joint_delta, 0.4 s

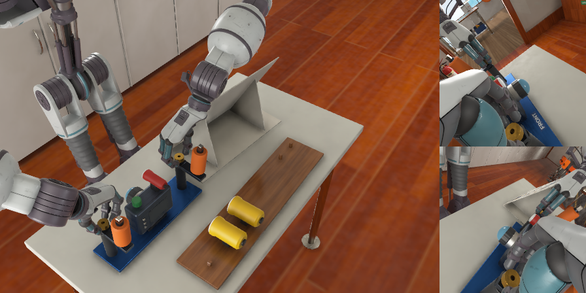R joints 90 75 -108 106 121 -55 -88, 479 -368 156, 1 0 -100, -15 99 0, 25, tips 20 34 152, 34 79 154, 9 80 153. L joints 90 34 -109 112 87 -36 -23, 479 -68 158, 0 1 -100, 11 99 1, 30, tips 22 -32 153, 34 -83 155, 9 -83 154. Torso joints 558. Base. Camera 1124 -718 1080, -43 57 -70, 80 60 0

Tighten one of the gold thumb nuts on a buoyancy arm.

R513425496446492322293499t500501500i500499500m500500500 L383539608582120397990501t500500500i500500500m500500500 B500500500
